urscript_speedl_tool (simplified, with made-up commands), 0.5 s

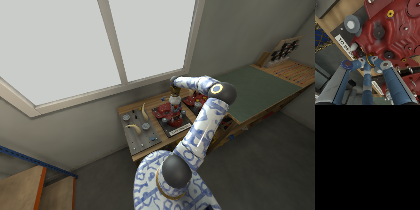R 137 635 543, 8 99 -15, 54 8 83, 0, tips 0 -6 147, 5 2 148, -6 4 148. Base. Camera 1612, 0 72 69, 100 0 0

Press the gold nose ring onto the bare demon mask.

speedl(in_tool([0.004, 0.009, 0.010, -0.03, -0.02, -0.15]), a=5)
rq_move(255)
set_thumb([0.000, -0.001, 0.002])
set_index([0.003, 0.001, 0.001])
set_middle([-0.002, 0.001, 0.000])
set_base([0.000, 0.000, 0.000])
